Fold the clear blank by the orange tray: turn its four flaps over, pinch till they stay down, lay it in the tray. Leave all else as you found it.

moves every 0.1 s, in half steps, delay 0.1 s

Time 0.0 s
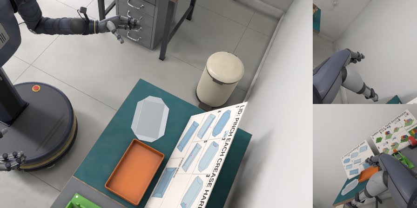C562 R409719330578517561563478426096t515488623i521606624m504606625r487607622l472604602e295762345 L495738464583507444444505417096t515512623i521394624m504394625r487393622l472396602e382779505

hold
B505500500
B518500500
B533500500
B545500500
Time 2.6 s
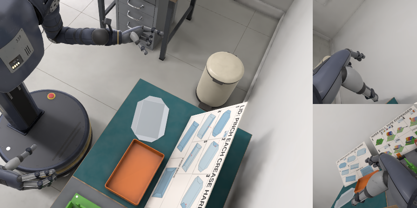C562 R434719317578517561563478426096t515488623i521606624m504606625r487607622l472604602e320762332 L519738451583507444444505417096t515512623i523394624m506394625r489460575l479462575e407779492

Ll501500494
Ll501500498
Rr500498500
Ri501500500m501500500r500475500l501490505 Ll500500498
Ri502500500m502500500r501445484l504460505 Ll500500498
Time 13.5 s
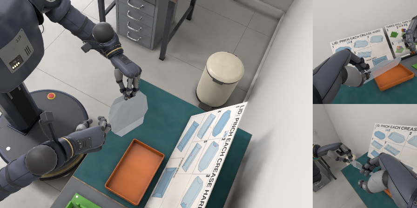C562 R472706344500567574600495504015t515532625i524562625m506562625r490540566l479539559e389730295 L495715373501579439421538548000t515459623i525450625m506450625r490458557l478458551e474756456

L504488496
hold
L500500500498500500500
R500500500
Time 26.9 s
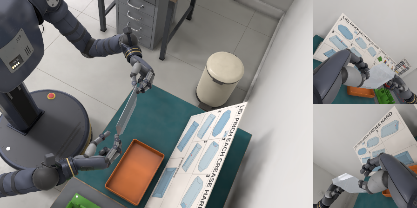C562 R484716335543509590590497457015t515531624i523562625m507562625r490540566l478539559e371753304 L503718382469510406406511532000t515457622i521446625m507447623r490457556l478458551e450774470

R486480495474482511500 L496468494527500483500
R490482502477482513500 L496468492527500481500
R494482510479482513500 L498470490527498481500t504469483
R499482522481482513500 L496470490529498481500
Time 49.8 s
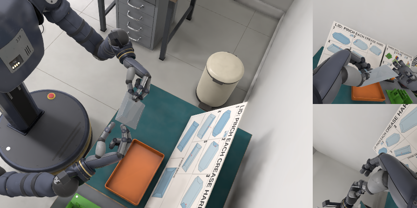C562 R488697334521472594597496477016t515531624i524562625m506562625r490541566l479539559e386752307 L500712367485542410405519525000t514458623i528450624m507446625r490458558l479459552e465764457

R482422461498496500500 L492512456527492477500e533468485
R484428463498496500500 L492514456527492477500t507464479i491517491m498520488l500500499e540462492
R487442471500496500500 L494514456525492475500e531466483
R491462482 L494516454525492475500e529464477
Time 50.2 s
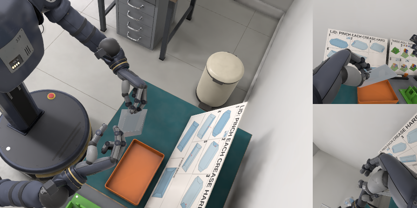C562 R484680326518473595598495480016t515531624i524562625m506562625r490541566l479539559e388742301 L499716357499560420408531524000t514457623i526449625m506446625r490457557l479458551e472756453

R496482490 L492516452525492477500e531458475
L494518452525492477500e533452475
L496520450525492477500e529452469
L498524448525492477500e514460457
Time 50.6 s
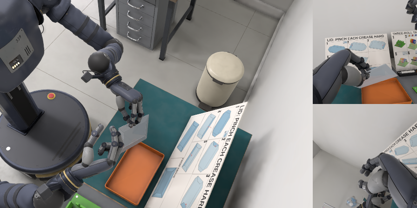C562 R483677324518473595598496481016t515531624i524562625m506562625r490541566l479539559e389741300 L499721347517573434414543526000t514457623i525449625m506445625r490457557l478459551e479746447

L500526444525492477500
L501530442525492477500t508465480i494519490r500500499
L503534440525492477500
L507538436525492475500
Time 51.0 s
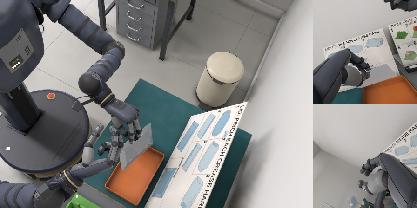C562 R483677324518472595598495480016t515531624i524562625m506562625r490541566l479539559e389741300 L500727335534580451420553530000t514457623i524448625m506446625r490457556l478459551e478741435

L507540434525494477500e488468442
L507538438523494479500e494454446
L506530454517494483500e498452458
L505520470509496488500e501460472
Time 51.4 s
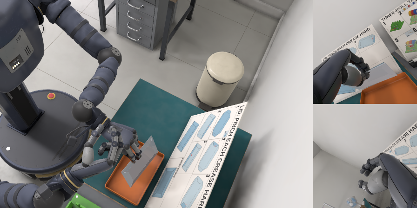C562 R483677324518472595598495480016t515531624i524562625m506562625r490541566l479539559e389741300 L502736322550580468428560536000t514457623i523448625m506446625r490457556l478459551e476732423

L503508486
L500502498502500500500
hold
hold
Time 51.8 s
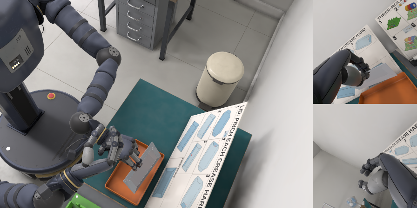C562 R483677324518473595598495480016t515531624i524562625m506562625r490541566l479539559e389741300 L503738319554579471430561538000t514457623i523448625m506446625r490457556l478459551e476729421

L500510498496498498500e500500500
L502524498492492496500e496502496
L504536496490488496500e492502492
L504546494490488496500e489502486
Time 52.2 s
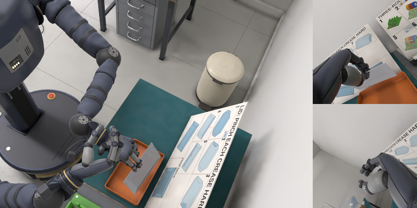C562 R483677324518473595598495480016t515531624i524562625m506562625r490541566l479539559e389741300 L503741319556577470430564532000t514457623i523448625m506446625r490457556l478459551e475729420

L504542494492490496500e491498486
L506532498t509466479m498520487e496500494
L504520498
L502514500498500500500t507473486i497515492m499515491
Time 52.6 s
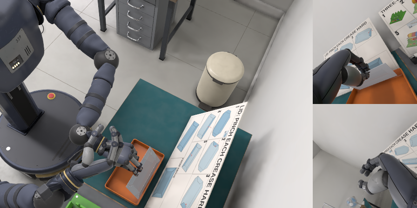C562 R483677324518472595598495480016t515531624i524562625m506562625r490541566l479539559e389741300 L504749318559575470429566525000t514457623i523448625m506446625r490457556l478459551e474730418

L500506500t502491497i499506498m500505498
Lt500501500i499499500m501499500
Lt500502500i499498500m503498500
Li500498500m501498500
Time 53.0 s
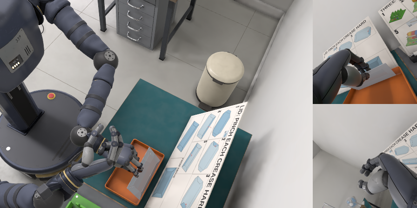C562 R483677324518473595598495480016t515531624i524562625m506562625r490541566l479539559e389741300 L504751317560574469430567525000t513459623i524447625m506445625r490457556l478459551e473730419

Li500499500
L500498500502500500500t501503500i499497500m500497500
L500496500504502504500m500497500e506488500
L502492500504502508500t500503500i500496500m500497500r500500501l500500501e510480500
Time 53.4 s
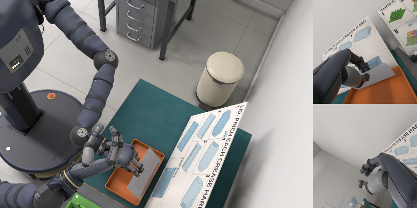C562 R483677324518473595598495480016t515531624i524562625m506562625r490541566l479539559e389741300 L504751317559575470429566525004t514462623i523444625m506442625r490457556l478459551e474729418

L502496500504502510500t500505501i501495500m500496500r500503503l500501503e510478502
L498500502506502510500t501506501i501495500r500502506
L498504502506502510500t501507501i501494500m500495500r500501504l501502505
L498504502506502510500i500496500m500497500r500500503l500500503
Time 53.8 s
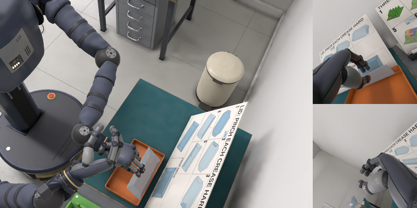C562 R483677324518473595598495480016t515531624i524562625m506562625r490541566l479539559e389741300 L504750318554579472426560529013t514466624i523439625m506438625r490459559l478459553e475726418

L498506502506502510500t500506500i500495500m500495500r500500502l500500503e506486502
L498508502506504510500m500497500r500500502l500500502
L498508502506504508500t500506500i500495500m500495500r500500502
L498510502506502510500t501503500m500497500r500500502l500500502e502496502
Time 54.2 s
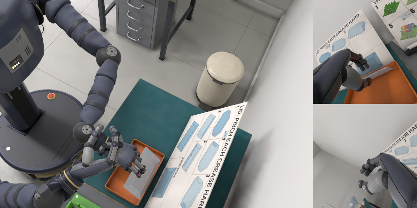C562 R483677324518473595598495480016t515531624i524562625m506562625r490541566l479539559e389741300 L503752318546585475422552534027t514474624i524432625m506432625r490459563l478460558e476724419

L498512502506502510500t501505500i500495500m500495500r500500502e504488500
L498512502504502510500e506484500
L498512502504502510500t500506500i500495500m500495500l501501501e504490500
L500512500506502510500t500504500e498502498
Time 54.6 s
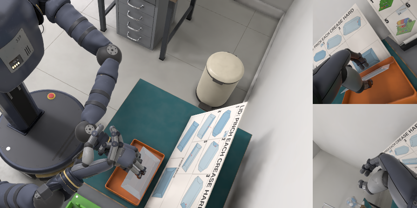C562 R483677324518473595598495480016t515531624i524562625m506562625r490541566l479539559e389741300 L503755318541589478419546537036t515479624i524428625m506427625r490459565l478460559e477722419

L500514500506504510500t500505500i500495500m500495500e498504498
L500514498506504510500e498500498
L502514500506502508500t500505500i500495500m500495500e500494496
L502514498506502508500i500497500m500497500e500490496
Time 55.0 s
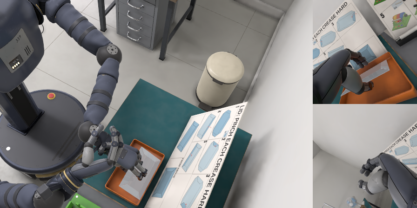C562 R483677324518473595598495480016t515531624i524562625m506562625r490541566l479539559e389741300 L503758318533593482417537541048t515484624i524422625m506421625r490459566l479461560e477722418

L504514498506502510500t500505500i500495500m500495500e500490498
L504514498504502510500i500497500m500497500e498498496
L504512498504502510500t500505500i500495500m500495500
L504512496506504510500i500497500m500497500
